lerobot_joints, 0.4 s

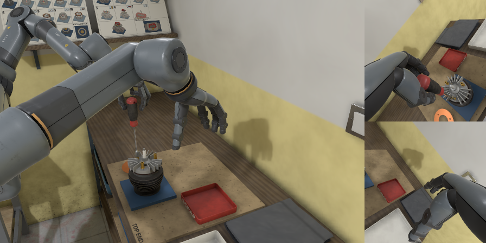R joints 68 111 -45 119 112 -65 13, 514 -335 418, 0 1 -100, 94 35 0, 96, tips 17 -13 122, 29 106 123, 6 107 125, -18 107 121. L joints 129 77 -107 135 87 -51 62, 492 53 352, 0 1 -100, -90 43 1, 40, tips 17 -18 124, 26 -75 125, 6 -74 124, -13 -40 65. Torso joints 724. Base. Camera 223 -862 738, 40 81 -43, 89 -45 -2
{"right_j1.pos": 68.3, "right_j2.pos": 111.5, "right_j3.pos": -44.6, "right_j4.pos": 119.2, "right_j5.pos": 111.6, "right_j6.pos": -64.6, "right_j7.pos": 12.5, "right_grip.pos": 100, "right_thumb_x.pos": 16.9, "right_thumb_y.pos": -12.8, "right_thumb_z.pos": 121.9, "right_index_x.pos": 29.1, "right_index_y.pos": 106.0, "right_index_z.pos": 123.5, "right_middle_x.pos": 5.6, "right_middle_y.pos": 107.1, "right_middle_z.pos": 124.6, "right_ring_x.pos": -18.0, "right_ring_y.pos": 106.9, "right_ring_z.pos": 121.1, "left_j1.pos": 128.6, "left_j2.pos": 76.9, "left_j3.pos": -107.0, "left_j4.pos": 135.2, "left_j5.pos": 86.7, "left_j6.pos": -50.7, "left_j7.pos": 62.4, "left_grip.pos": 42, "left_thumb_x.pos": 16.8, "left_thumb_y.pos": -18.1, "left_thumb_z.pos": 123.5, "left_index_x.pos": 26.1, "left_index_y.pos": -75.4, "left_index_z.pos": 124.9, "left_middle_x.pos": 5.6, "left_middle_y.pos": -74.5, "left_middle_z.pos": 124.1, "left_ring_x.pos": -13.1, "left_ring_y.pos": -40.4, "left_ring_z.pos": 65.3, "t1.pos": 723.5, "forward.pos": 0.0, "left.pos": 0.0, "turn_left.pos": 0.0}

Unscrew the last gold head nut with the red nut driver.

{"right_j1.pos": 68.3, "right_j2.pos": 111.3, "right_j3.pos": -44.6, "right_j4.pos": 119.2, "right_j5.pos": 111.4, "right_j6.pos": -64.7, "right_j7.pos": 12.7, "right_grip.pos": 100, "right_thumb_x.pos": 16.8, "right_thumb_y.pos": -12.7, "right_thumb_z.pos": 121.9, "right_index_x.pos": 29.1, "right_index_y.pos": 105.9, "right_index_z.pos": 123.5, "right_middle_x.pos": 5.6, "right_middle_y.pos": 107.0, "right_middle_z.pos": 124.6, "right_ring_x.pos": -18.0, "right_ring_y.pos": 106.8, "right_ring_z.pos": 121.1, "left_j1.pos": 108.8, "left_j2.pos": 78.2, "left_j3.pos": -85.7, "left_j4.pos": 123.3, "left_j5.pos": 118.3, "left_j6.pos": -49.8, "left_j7.pos": -2.7, "left_grip.pos": 43, "left_thumb_x.pos": 17.0, "left_thumb_y.pos": -18.1, "left_thumb_z.pos": 123.6, "left_index_x.pos": 26.0, "left_index_y.pos": -76.0, "left_index_z.pos": 125.3, "left_middle_x.pos": 5.6, "left_middle_y.pos": -74.2, "left_middle_z.pos": 123.6, "left_ring_x.pos": -13.2, "left_ring_y.pos": -40.5, "left_ring_z.pos": 66.2, "t1.pos": 723.9, "forward.pos": 0.0, "left.pos": -0.1, "turn_left.pos": 0.0}
